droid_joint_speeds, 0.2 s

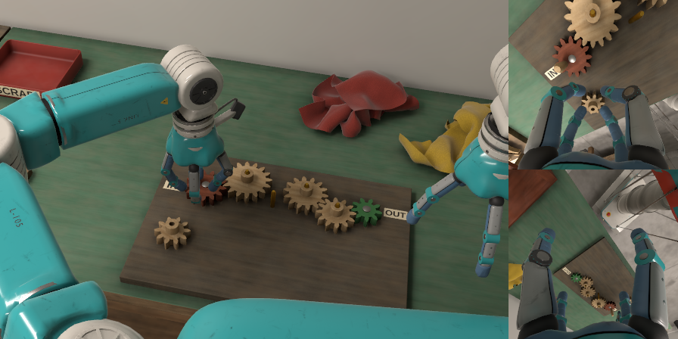R joints 100 51 -60 119 114 -99 3, 331 -120 244, 0 0 -100, 0 100 0, 126, tips 0 -73 123, 72 0 123, 0 72 123, -72 0 123. L joints 80 59 -70 97 -87 88 -32, 493 247 99, 2 -1 -100, 7 -100 2, 33, tips 0 23 123, 24 0 123, 0 -23 123, -23 0 123. Torso joints 428. Camera -208 138 843, 71 2 -71, 7 -100 4

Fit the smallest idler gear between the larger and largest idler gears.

[0.00, 0.00, 0.00, 0.00, 0.00, 0.00, -0.01, 0.00, 0.000, 0.000, 0.000, 0.000, 0.000, 0.000, 0.000, 0.000, 0.000, 0.000, 0.000, 0.000, -0.23, 0.49, 0.04, 0.58, 0.02, -0.10, 0.06, 0.74, 0.000, 0.000, 0.000, 0.000, 0.000, 0.000, 0.000, 0.000, 0.000, 0.000, 0.000, 0.000, 0.000]
